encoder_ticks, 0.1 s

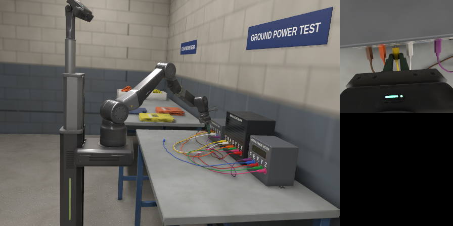R joints -35 64 54 -15 47 44, 712 331 913, 32 -1 -95, 0 -100 1, 17. Torso joints 512. Base. Camera 82 -1546 1370, 18 97 -17, 98 -17 7
1649,2779,2664,1878,2584,2543,17,512,0,0,2048

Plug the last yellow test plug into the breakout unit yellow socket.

1655,2790,2643,1868,2577,2544,0,512,0,0,2048
